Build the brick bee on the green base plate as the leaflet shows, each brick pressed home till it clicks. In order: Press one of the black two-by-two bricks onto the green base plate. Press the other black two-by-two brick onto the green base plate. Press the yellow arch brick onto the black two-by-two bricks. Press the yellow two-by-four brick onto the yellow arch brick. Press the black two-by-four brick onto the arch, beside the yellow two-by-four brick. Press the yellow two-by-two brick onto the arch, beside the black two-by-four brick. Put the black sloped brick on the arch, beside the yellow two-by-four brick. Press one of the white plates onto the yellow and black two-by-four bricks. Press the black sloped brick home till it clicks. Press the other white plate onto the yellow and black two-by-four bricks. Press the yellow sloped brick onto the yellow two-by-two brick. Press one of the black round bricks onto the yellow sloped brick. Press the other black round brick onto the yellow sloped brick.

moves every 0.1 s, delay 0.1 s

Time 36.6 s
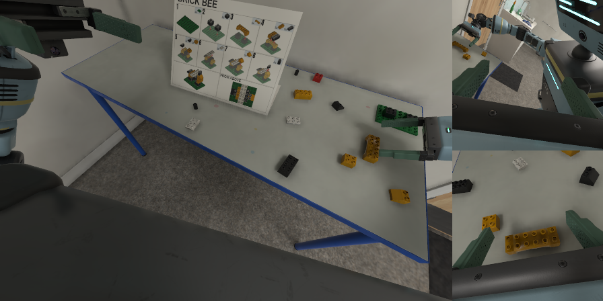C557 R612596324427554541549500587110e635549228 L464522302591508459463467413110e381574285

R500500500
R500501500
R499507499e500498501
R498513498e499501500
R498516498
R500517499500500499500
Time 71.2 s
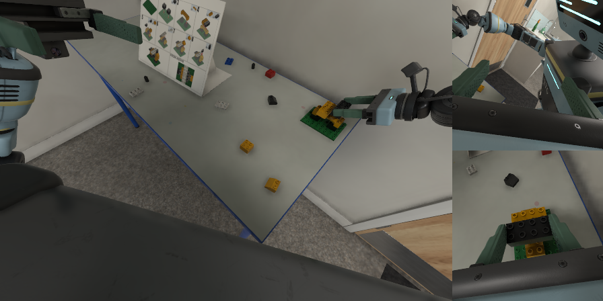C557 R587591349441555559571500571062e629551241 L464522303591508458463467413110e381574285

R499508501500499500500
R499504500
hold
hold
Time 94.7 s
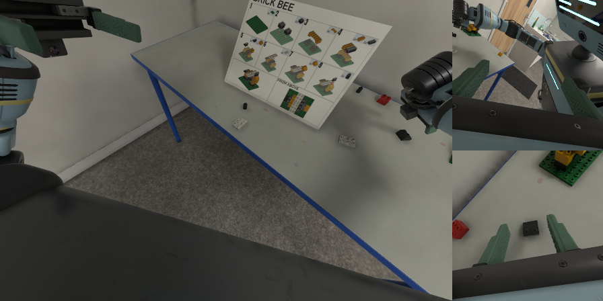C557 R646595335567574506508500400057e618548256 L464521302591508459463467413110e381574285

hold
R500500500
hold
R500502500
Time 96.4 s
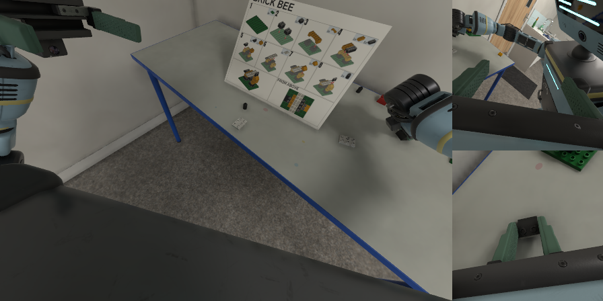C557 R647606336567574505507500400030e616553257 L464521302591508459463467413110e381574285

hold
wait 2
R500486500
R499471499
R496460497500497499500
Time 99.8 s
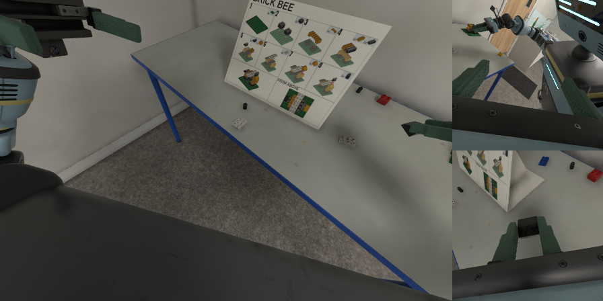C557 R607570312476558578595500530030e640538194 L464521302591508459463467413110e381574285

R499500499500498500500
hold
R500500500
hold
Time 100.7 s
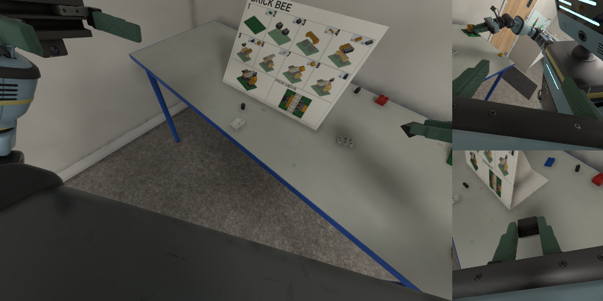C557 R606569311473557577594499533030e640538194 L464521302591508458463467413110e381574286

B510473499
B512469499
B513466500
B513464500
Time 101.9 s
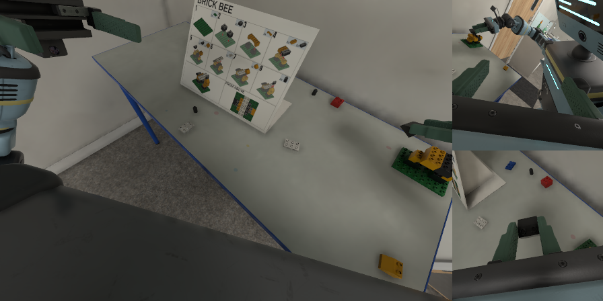C557 R606570312473557577594499533030e641538194 L464521302591508459463467413110e382574286

B506484499
B504489500
hold
hold
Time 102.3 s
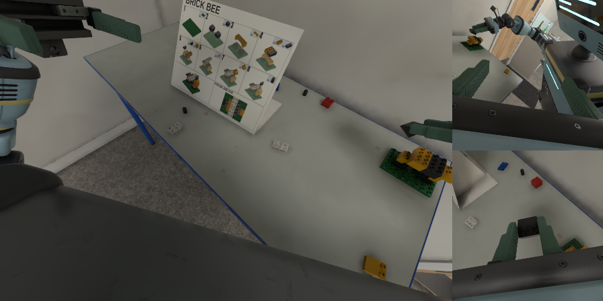C557 R606570312473557577594500534030e640538194 L464521302591508459463467413110e380574285

hold
hold
hold
R508504498498496499500
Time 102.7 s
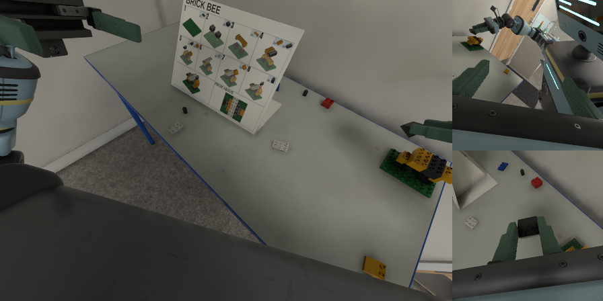C557 R606570312473557577594499533030e640538194 L464521302591508458463467413110e381574285

R517506496496491498500
R525509494494488497500
R529511493492485497500
R531512492492483496500
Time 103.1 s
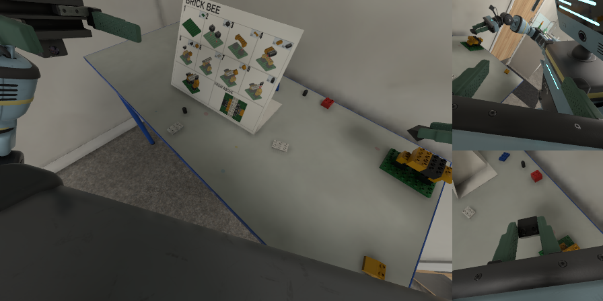C557 R614573310465563569589499546030e640538196 L464521302591508459463467413110e381574285

R531512492493483495500
R530516492493484495500
R527519493494486496500
R517522496496491497500
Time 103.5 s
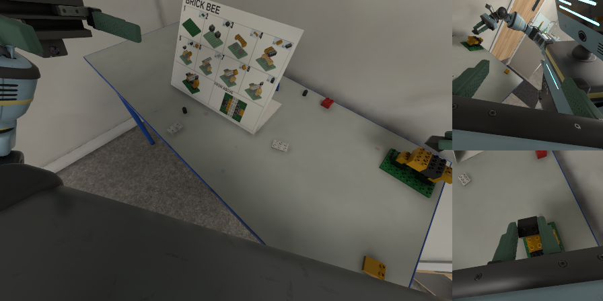C557 R627578306454572552575500566030e640540203 L464521302591508459463467413110e381574285

R508523498498496498500
R502515499
hold
hold
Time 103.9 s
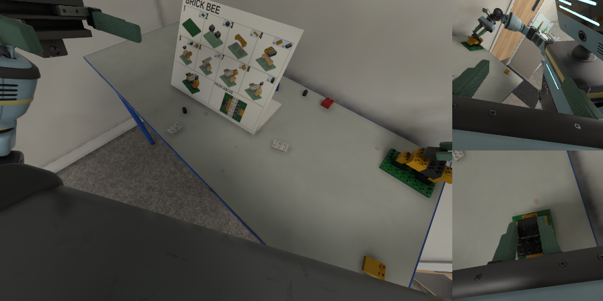C557 R630586305453574547571500570030e640541204 L464521302591508459463467413110e381574285

hold
R494500507
R488501513501500500500
R485502516
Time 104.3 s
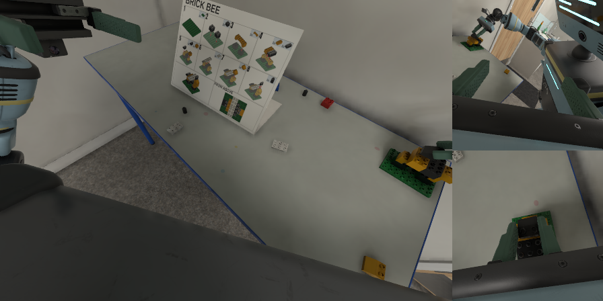C557 R628586308453574548571500570030e640541206 L464521302591508459463467413110e381574285

R487502514
R491503509
R496504504
R499508501
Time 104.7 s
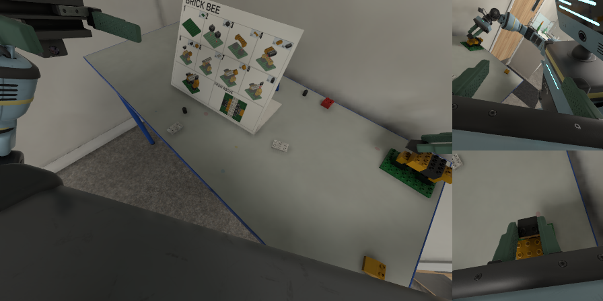C557 R624587312453574548571500570030e639542209 L464521302591508458463467413110e381574285

R500511500
R501511499e500499499
R501508499
R501504500
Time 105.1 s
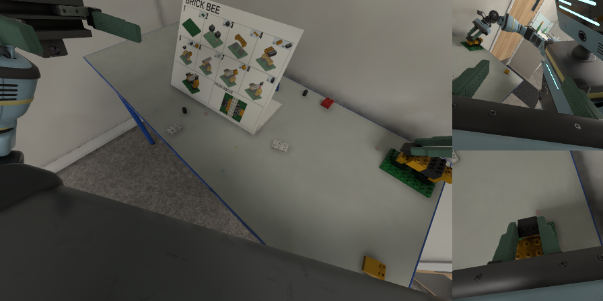C557 R624591312453574548571500570030e639543210 L464521302591508459463467413110e381574285

hold
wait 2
R500500499
R501500499
R501501499
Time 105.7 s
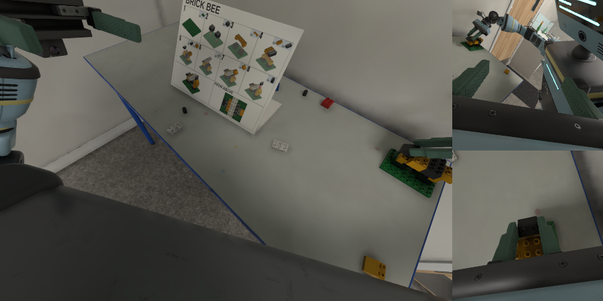C557 R624592312453574548571500570030e639543210 L464521302591508459463467413110e381574285

R500502499
R500503499
R500503499
R500503500
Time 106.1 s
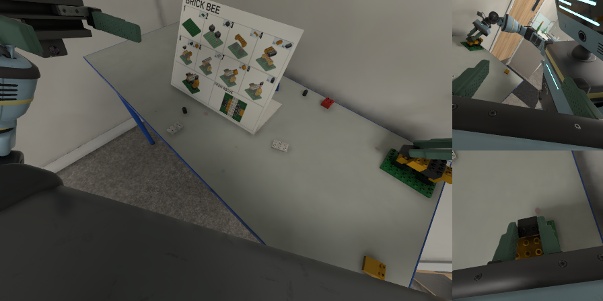C557 R624593312453574548571500570030e639543209 L464521302591508459463467413110e381574285

R500502501
hold
R501501499499500500500
R501504499
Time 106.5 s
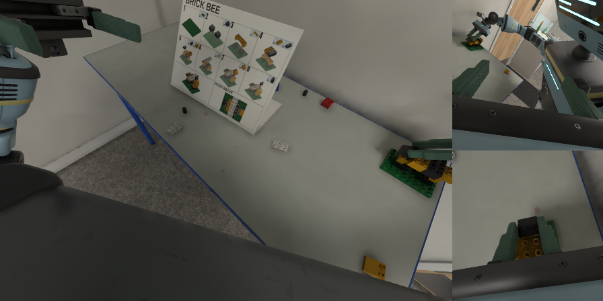C557 R624594312453574548571500570030e639543210 L464521302591508459463467413110e381574285

R499507499
R499508499499500500500
R499509499
hold
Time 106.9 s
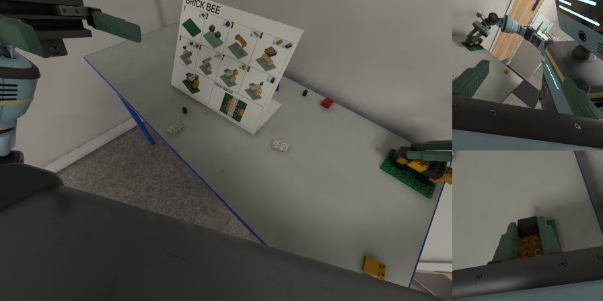C557 R624595312453574548571500570030e639544210 L464521302591508459463467413110e381574286

hold
R499503500
R500500501500500500500
R500499501500500500500
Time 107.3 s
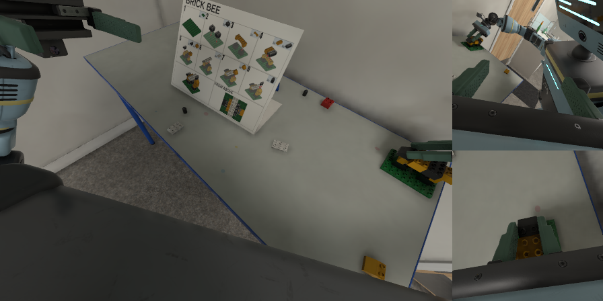C557 R624595312453574548571500570030e639544210 L464521302591508459463467413110e381574285

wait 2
R500499500
hold
R500498500
hold
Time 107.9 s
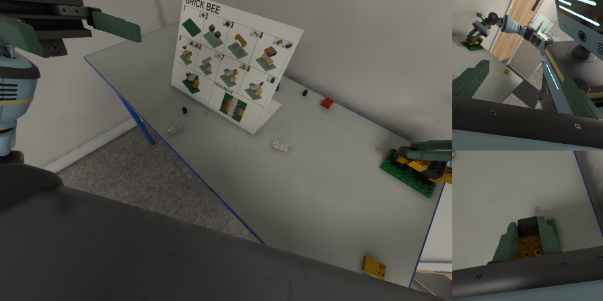C557 R624594312453574548571500570030e639543210 L464521302591508458463467413110e381574285

hold
hold
R500500500500500500513
hold
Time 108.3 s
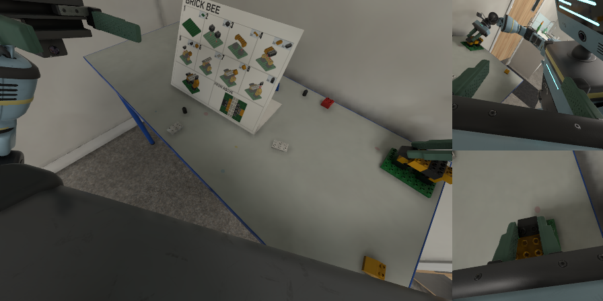C557 R624594312453574548571500570031e639543210 L464521302591508459463467413110e381574285

hold
hold
R500493500
R499480500
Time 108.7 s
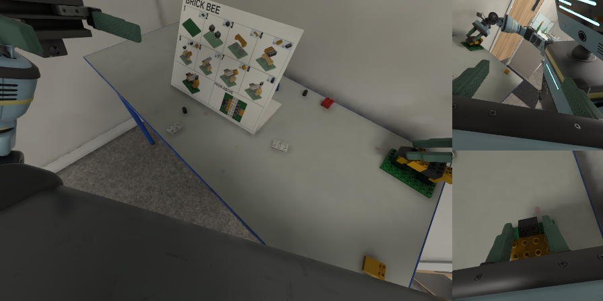C557 R624593312453574548571500570043e639543210 L464521302591508459463467413110e381574285

R500472499
R500472499
R500479500
hold
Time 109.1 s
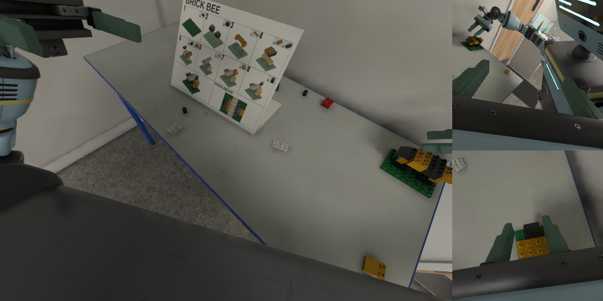C557 R624582312453574548571500570043e640541209 L464521302591508458463467413110e381574285

hold
R500500500
hold
R492500500500500500530 L495499501502500499500
R479501500501499501500 L485499504505500498500
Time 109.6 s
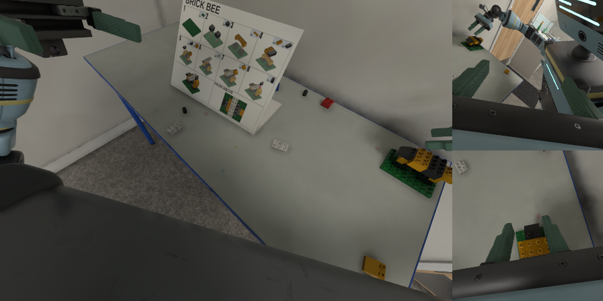C557 R624581312453574548571500570043e640541209 L464521302591508458463467413110e381574285

R465502500 L475498507509500496500
R453502500502499502500 L468497509512500495500
R446502500502499502500e500499501 L465497510513500494500
R445502500502499502500e500497503 L465497509513500494500
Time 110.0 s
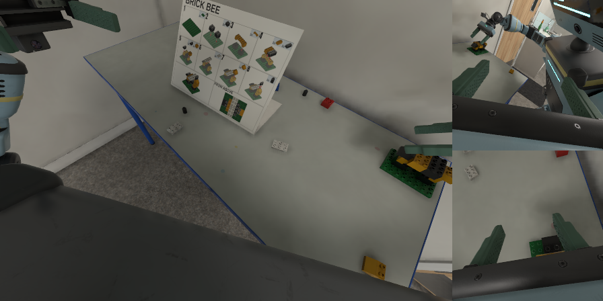C557 R608582312451572548570500571073e640541208 L453520306591508460462482409110e379575283

R444502501503499503500 L470497508511500495500
R444502500503498503500 L477497507509500497500
R444503500502498502500 L485498504506500498500
R444503501502499502500
